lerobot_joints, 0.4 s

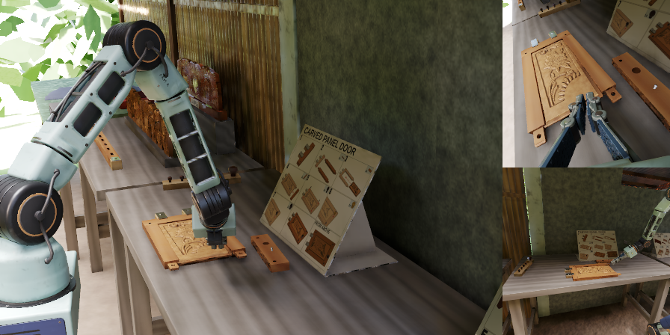R joints -37 43 -8 121 -64 -46 -157, 410 415 59, 12 76 -63, 99 -16 -1, 5. Torso joints 365. Base. Camera 205 -1204 686, 17 95 -26, 98 -19 -5
{"j1.pos": -36.7, "j2.pos": 42.8, "j3.pos": -7.6, "j4.pos": 120.9, "j5.pos": -64.3, "j6.pos": -45.9, "j7.pos": -157.1, "grip.pos": 4, "t1.pos": 364.9, "forward.pos": 0.0, "left.pos": 0.0, "turn_left.pos": 0.0}

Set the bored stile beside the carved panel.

{"j1.pos": -29.6, "j2.pos": 48.8, "j3.pos": -10.9, "j4.pos": 102.3, "j5.pos": -88.8, "j6.pos": -52.4, "j7.pos": -140.7, "grip.pos": 46, "t1.pos": 365.2, "forward.pos": -0.1, "left.pos": -0.1, "turn_left.pos": 0.0}
